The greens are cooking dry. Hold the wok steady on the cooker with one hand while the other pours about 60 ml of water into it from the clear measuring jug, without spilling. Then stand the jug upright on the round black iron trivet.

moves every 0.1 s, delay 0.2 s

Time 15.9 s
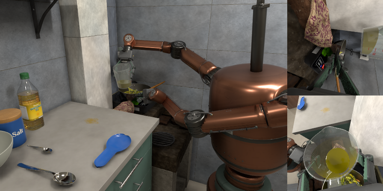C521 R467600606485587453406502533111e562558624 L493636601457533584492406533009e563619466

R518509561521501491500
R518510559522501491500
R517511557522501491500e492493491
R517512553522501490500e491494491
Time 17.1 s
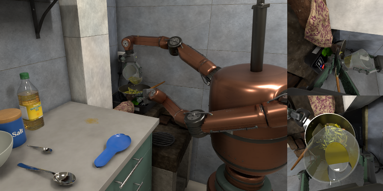C521 R481612654513598515408506539111e555551617 L493636601457533584492406533009e563618466

R501499499
hold
hold
hold
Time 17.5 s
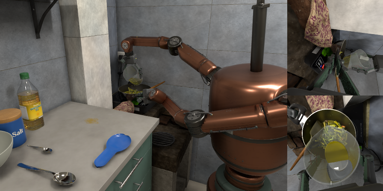C521 R482614655515597519409506541111e555550617 L493636601457533584492406533009e563618466

hold
hold
hold
hold
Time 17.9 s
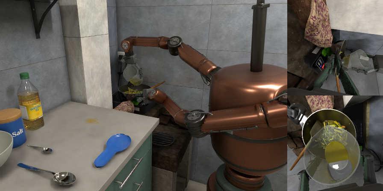C521 R482614655515597519409506541111e556550617 L493636601457533584492406533009e563618466

hold
hold
hold
R501498500503500499500
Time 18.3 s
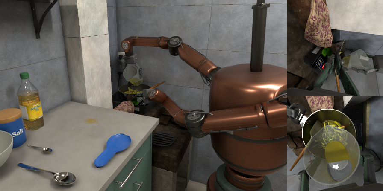C521 R482614655515597519409506541111e556550617 L493636601457533584492406533009e563618466

R501498500506500498500
R501498500509500496500
R501498500510500495500
R501499500510501496500
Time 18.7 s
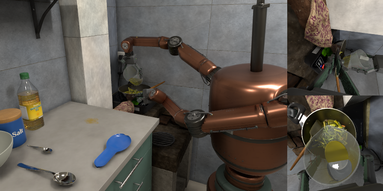C521 R482614655516596521409506541111e555550617 L493636601457533584492406533009e563618466

R501499501509501497500
R501499500507501497500
R501499500506500497500
hold
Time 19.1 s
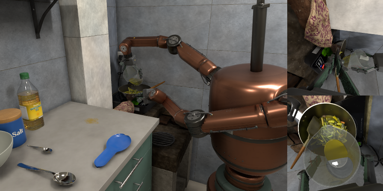C521 R482614655521592532410505542111e553548614 L493636601457533584492406533009e563618466

hold
hold
R500498499
hold
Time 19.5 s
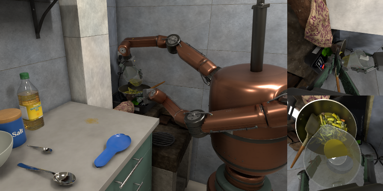C521 R483614656523590537410506542111e552547612 L493636601457533584492406533009e563618466

hold
R501497500501504502500
R502496500502508504500
R502494500504513506500
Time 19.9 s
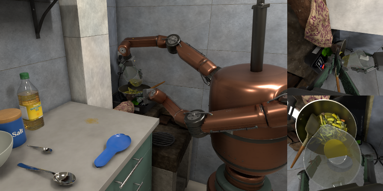C521 R482614655523590537410506542111e552547612 L493636601457533584492406533009e563618466

R503493499505516507500
R503492499507518508500
R504493499508520509500
R503493498509519510500
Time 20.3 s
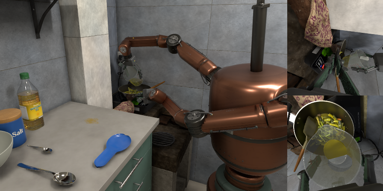C521 R483613656522590537416499554111e553546613 L493636601457533584492406533009e563618466

R503494498510519509500
R504495497511517508500
R504496497511516507500
R504498496512513506500
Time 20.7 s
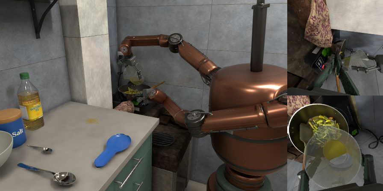C521 R484611655521589541431484570111e556545614 L493636601457533584492406533009e563618466

R505499496512511505500e503497500
R505500496512508504500e502496499
R505501495511506503500
R505501496510503501500
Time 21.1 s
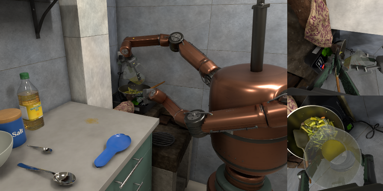C521 R485611654522584550446468578111e557543614 L493636601457533584493406533009e563618466

R505502495509501499500
R505502496507499498500
R505503496506498497500
R504502497504498497500
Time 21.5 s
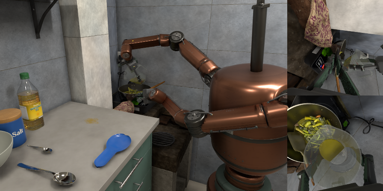C521 R487612653523578559450457576111e557542613 L493636601457533584493406533009e563618466

R502501497503498498500
R501500498
hold
R501499499
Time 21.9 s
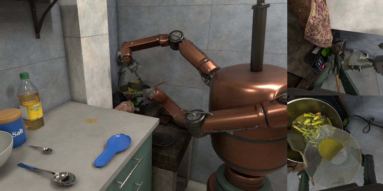C521 R488613652524573564447455572111e556540611 L493636601457533584493406533009e563618466

hold
hold
hold
hold
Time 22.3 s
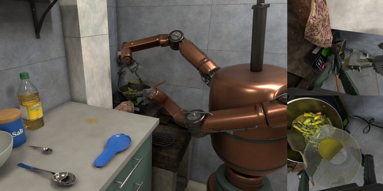C521 R488614652523573564447454571111e556540611 L493636601457533584492406533009e563618466

hold
R500498499501500500500
hold
hold
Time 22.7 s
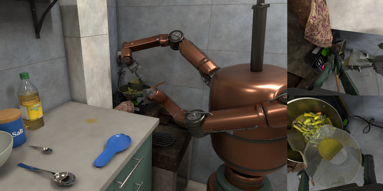C521 R488614652523573564447454571111e556540611 L493636601457533584492406533009e563618466

hold
hold
hold
hold
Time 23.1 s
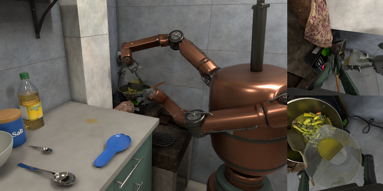C521 R488614652523573565447454571111e556540611 L493636601457533584492406533009e563618466

hold
hold
hold
hold
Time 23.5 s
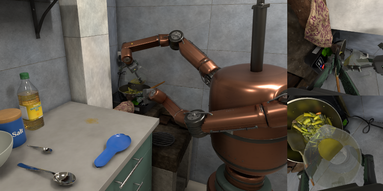C521 R488614652523573565447454571111e556540611 L493636601457533584492406533009e563618466

hold
hold
hold
hold
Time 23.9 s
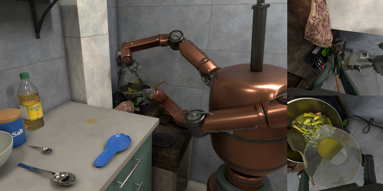C521 R488614652523573565447454571111e556540611 L493636601457533584492406533009e563618466

hold
hold
hold
hold
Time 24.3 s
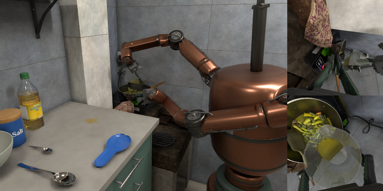C521 R488614652523573565447454571111e556540611 L493636601457533584492406533009e563618466

hold
hold
hold
hold
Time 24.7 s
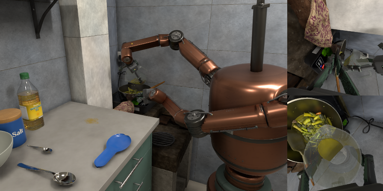C521 R488614652523573565447454571111e556540611 L493636601457533584492406533009e563618466

hold
hold
hold
hold
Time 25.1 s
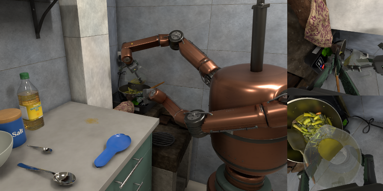C521 R488614652523573565447454571111e556540611 L493636601457533584492406533009e563618466

hold
hold
hold
hold
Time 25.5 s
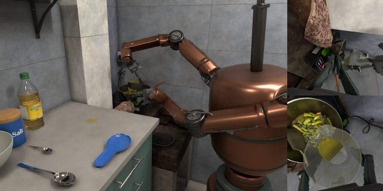C521 R488614652523573565447454571111e556540611 L493636601457533584492406533009e563618466

hold
hold
hold
hold
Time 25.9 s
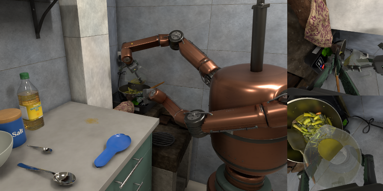C521 R488614652523573565447454571111e556540611 L493636601457533584492406533009e563618466

hold
hold
hold
hold
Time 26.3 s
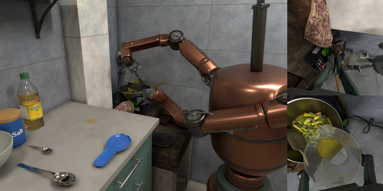C521 R488614652523573565447454571111e556540611 L493636601457533584492406533009e563618466

hold
hold
hold
hold
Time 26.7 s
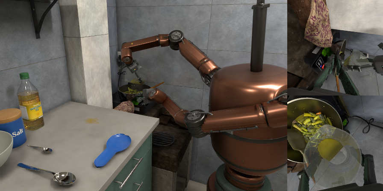C521 R488614652523573565447454571111e556540611 L493636601457533584492406533009e563618466

hold
hold
hold
hold
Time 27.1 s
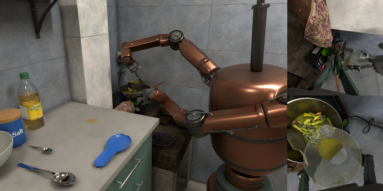C521 R488614652523573565447454571111e556540611 L493636601457533584492406533009e563618466

R502499498501498497500
R503500496502497494500
R503501495502494491500
R503501495502493489500
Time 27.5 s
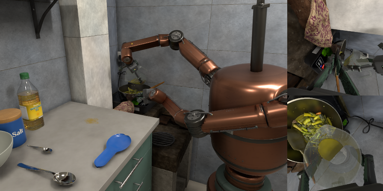C521 R488614652523573565446454571111e556540611 L493636601457533584492406533009e563618466

R501499496501492488500
R500497498501492489500
R498496499499492490500
R498496500499493491500
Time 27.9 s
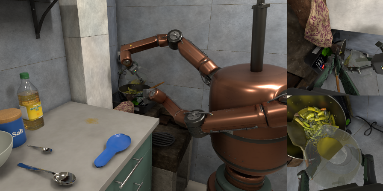C521 R489614651527568568436460565111e553539607 L493636601457533584492406533009e563618466

R497497501498494493500
R497497502498495494500
R496497502498495495500
R497497502498495495500
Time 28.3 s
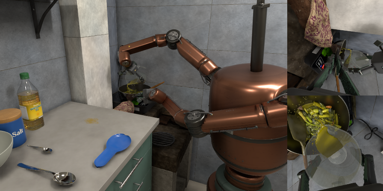C521 R488614651528566570426468560111e550539605 L493636601457533584493406533009e563618466

R496498502499495495500
R496498502498496495500
R496498502498496495500
R496498502498496495500
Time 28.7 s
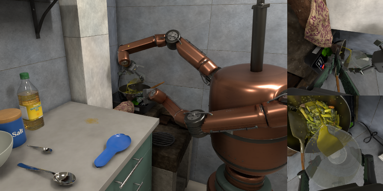C521 R487613652528566570421474556111e549539604 L493636601457533584492406533009e563618466

R496498502499495495500
R496498502499495495500
R496498502499495495500
R496498502498496495500
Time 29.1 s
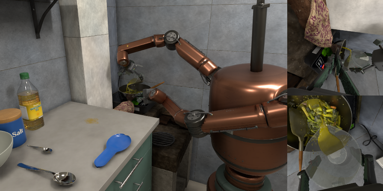C521 R485613653529566570417481553111e548540603 L493636601457533584492406533009e563618466

R495498501498496495500
R495498501498496495500
R495497502499496495500
R496498502499496495500
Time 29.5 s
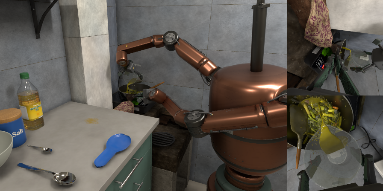C521 R484613654529566570414487549111e546540602 L493636601457533584492406533009e563618466

R496498502499496495500
R496499501498495496500
R497500503493496499500
R499502505488497502500
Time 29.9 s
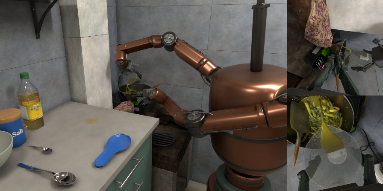C521 R482613654530565570411494545111e544541600 L493636601457533584492406533009e563618466

R501500507484498504500
R502498507483499506500
R502495504485500506500
R502495503488500505500
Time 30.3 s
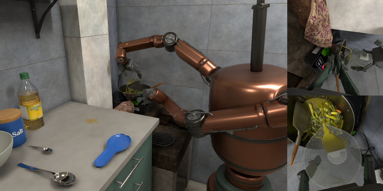C521 R481613656527573563409498541111e547543604 L493636601457533584492406533009e563618466

R501496501492500503500
hold
hold
hold
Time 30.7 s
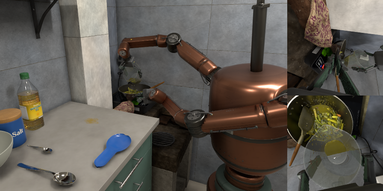C521 R482612658522584550409499541111e552545611 L493636601457533584492406533009e563618466

hold
hold
hold
hold
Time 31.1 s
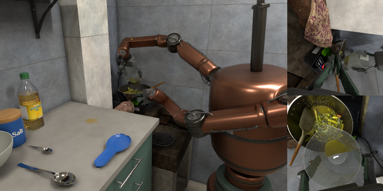C521 R482612657522584549409500541111e552545611 L493636601457533584492406533009e563618466

hold
hold
hold
hold
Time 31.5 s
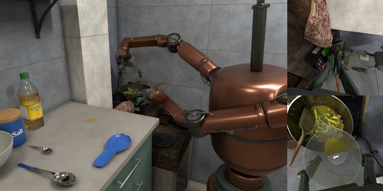C521 R482612658522584549409500541111e552545611 L493636601457533584492406533009e563618466

hold
hold
hold
hold
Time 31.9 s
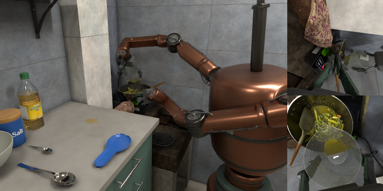C521 R482612658522584549409500541111e552545611 L493636601457533584492406533009e563618466

hold
hold
hold
hold
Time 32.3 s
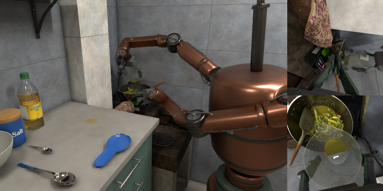C521 R482612658522584549409499541111e552545611 L493636601457533584492406533009e563618466

hold
hold
hold
hold
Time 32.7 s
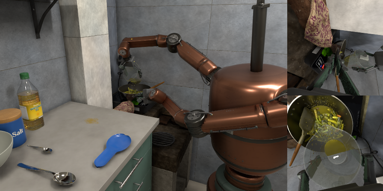C521 R482612658522584549409499541111e552545611 L493636601457533584492406533009e563618466

hold
hold
hold
hold
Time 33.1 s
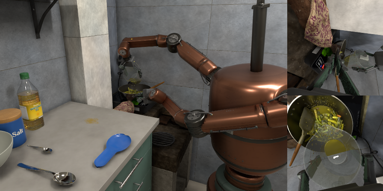C521 R482612658522584549409499541111e552545611 L493636601457533584492406533009e563618466

hold
hold
hold
hold
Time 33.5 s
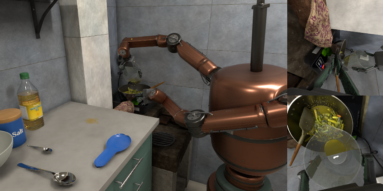C521 R482612658522584549409499541111e552545611 L493636601457533584492406533009e563618466

hold
hold
hold
hold
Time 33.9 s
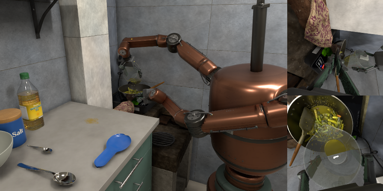C521 R482612658522584549409499541111e552545611 L493636601457533584492406533009e563618466

hold
R497493490499500500500 L500500500499500500540
R493487479498499501500 L500500500499500500540
R488480465497497502500 L500500500499500500539
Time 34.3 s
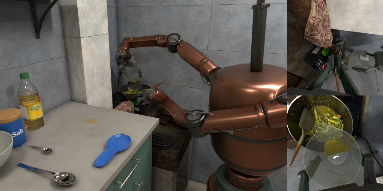C521 R482612658522584549409499541111e552545611 L493636601457533584492406533009e563618466

R487476455495495502500 L502498498
R487474446493492502500 L505496492
R488475440490490503500e504491498 L509494485
R490478436488489503500 L515493476
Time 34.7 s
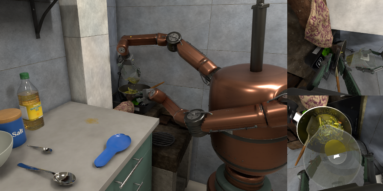C521 R478607648519586547408499539111e552542609 L493636601457534584492406534033e563618467

R493482435486488503500 L522491468499500499500
R498487435485487503500 L531491460498502496500e488509450
R502491436484486503500 L538491454497504493500e485499443
R506496439484485502500 L542493451496505490500e483490440
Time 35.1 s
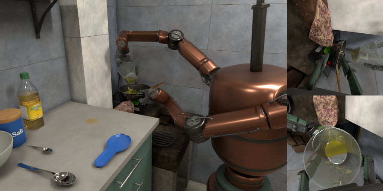C521 R474600627511592537404500527111e554539609 L497634595457534583492406534049e561622458

R509500441483485501500 L545494451495507489500
R513505443482484500500 L546495452494507487500
R515509445482484500500 L546495452493508486500
R518513448482484499500 L546496453493508485500e490470451
